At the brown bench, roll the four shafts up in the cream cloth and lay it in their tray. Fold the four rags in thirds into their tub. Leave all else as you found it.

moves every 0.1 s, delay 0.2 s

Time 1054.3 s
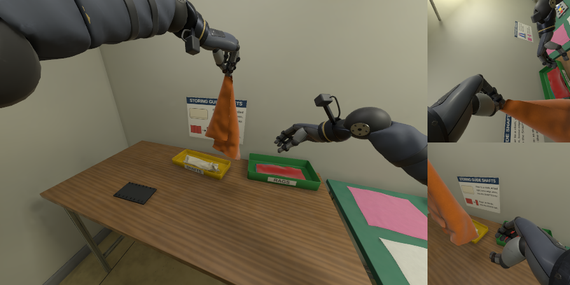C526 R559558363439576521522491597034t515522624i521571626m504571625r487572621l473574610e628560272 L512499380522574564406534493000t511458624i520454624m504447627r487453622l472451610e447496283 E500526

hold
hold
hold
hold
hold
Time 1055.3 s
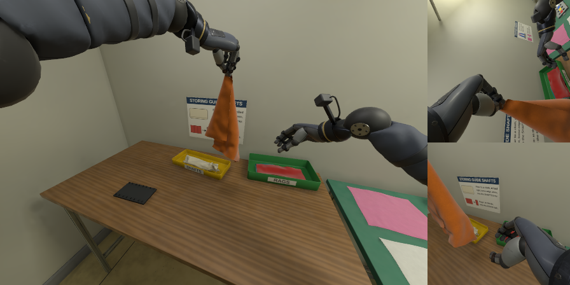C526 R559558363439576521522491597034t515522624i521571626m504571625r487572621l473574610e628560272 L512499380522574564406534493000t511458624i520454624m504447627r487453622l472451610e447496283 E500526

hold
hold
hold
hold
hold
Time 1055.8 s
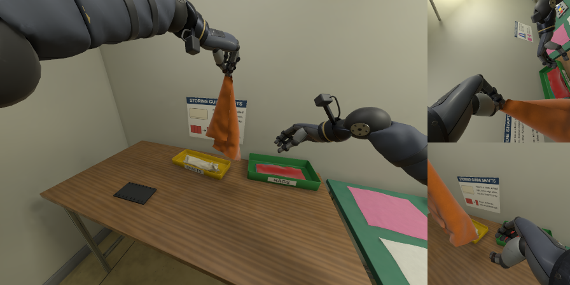C526 R559558363439576521522491597034t515522624i521571626m504571625r487572621l473574610e628560272 L512499380522574564406534493000t511458624i520454624m504447627r487453622l472451610e447496283 E500526

L503498501501500497500
L506496503502500495500
L508495504503500494500
L508494505504500494500e494504505
L509493504504500493500e493505506
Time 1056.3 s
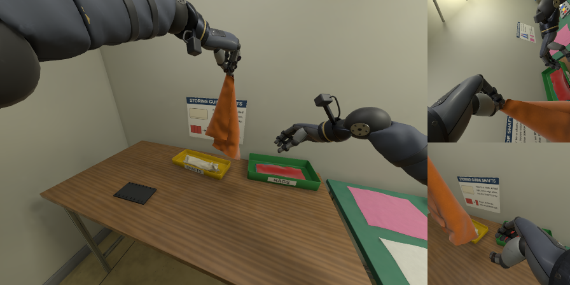C526 R559558363439576521522491597034t515522624i521571626m504571625r487572621l473574610e628560272 L514498381525572565408538493000t511458624i520454624m504447627r487453622l472451610e447496284 E500526

L508492505504500492500e494505506
L508491505505499492500e495505505
Re501497499 L508490505505499492500e495505505
L507490505504499492500e494505506
L506490505504498491500e493505507
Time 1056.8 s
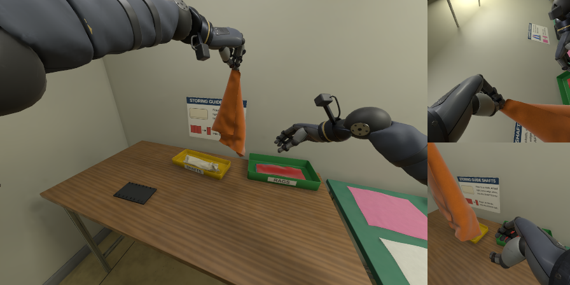C526 R559558363439576521522491597034t515522624i521571626m504571625r487572621l473574610e628560272 L519494384533564570413549496000t511458624i520454624m504447627r487453622l472451610e444498286 E500526

L506490505504497490500
L505489505504497490500
L504488506504496490500
L503488506504496490500
L501489505503495490500
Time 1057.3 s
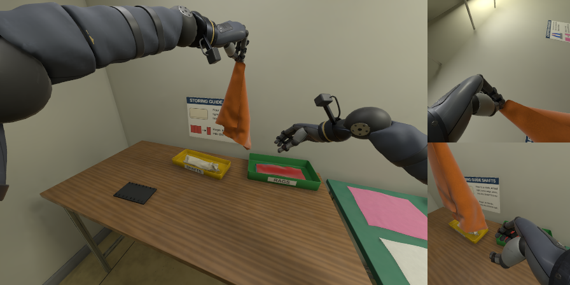C526 R559558363439576521522491597034t515522624i521571626m504571625r487572621l473574610e628559271 L523487387540551576424565496000t511458624i520453624m504447627r487453622l472451610e442501289 E500526

L499489506503495490500
L498489506503494490500
L497490506502493490500
L495490505501493490500
L494491505501493490500
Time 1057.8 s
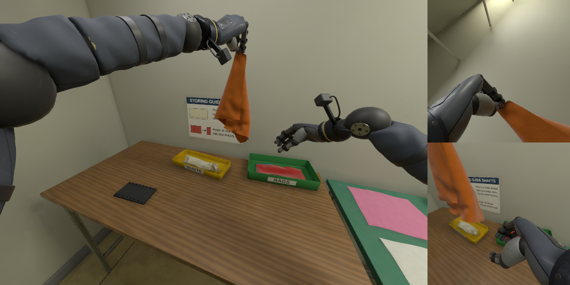C526 R559558363439576521522491597034t515522624i521571626m504571625r487572621l473574610e628559271 L523482391541540582436577494000t511458624i520453624m504447627r487453622l472451610e440502291 E500526

L492492506500492490500
L491493506499491491500
R499500500 L490495505499491492500
R498500499500500501500 L489496504498491492500
R496501499500501501500 L487497504497491492500e501495494
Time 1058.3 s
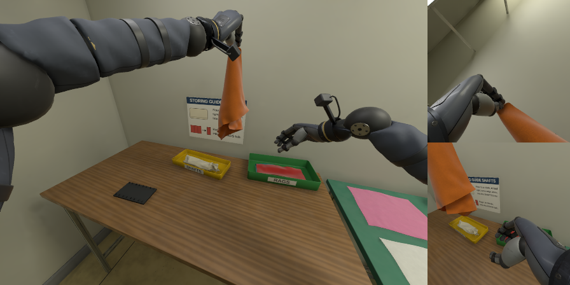C526 R559558363439576521522491597034t515522624i521571626m504571625r487572621l473574610e628559271 L519477394535533588452587486000t511458624i520453624m504447627r487453622l472451610e441502290 E500526

R493501499500502501500 L486499503497491492500e500496496
R491502499500502501500 L485502503496491493500e499496496
R489502499500502502500 L485502503495490493500e499496496
R488503499500503502500 L485503502494490494500e498497497
R486504498501503502500 L485504501494491495500e497499498
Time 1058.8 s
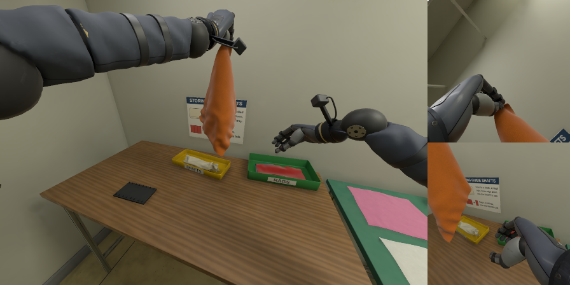C526 R556558363438575522524491597034t515522624i521571626m504571625r487572621l473574610e627560272 L511476397524534591470592473000t511458624i520453624m504447627r487453622l472451610e441499287 E500526

R485504498501503503500 L485506500494492495500e495500499
R483504498501503503500 L485508499493492496500e494501501
R482504499500504503500 L485508499492492496500e493502502
R481504498500504503500 L486509498492492496500e493503503
R481504498501504503500 L486509497492492497500e493503503
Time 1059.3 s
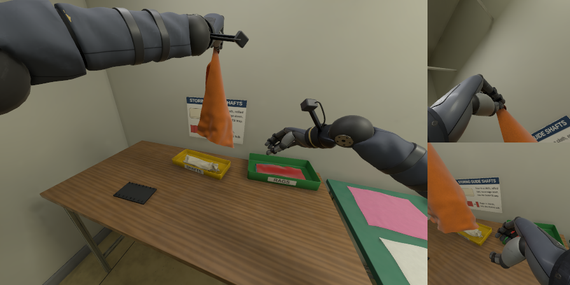C526 R548560362436572527530491595034t515522624i521571626m504571625r487572621l473574610e626561275 L503480397513543589484590459000t511458624i520453624m504447627r487453622l472451610e437499287 E500526

R481504498501505504500 L486510496492493498500e494501501
R481505498501504504500 L487510495492494498500
R482505498500504503500 L488510494492494498500
R482504498500504503500 L488509494492494499500
R483503499501504503500 L489509494492495499500
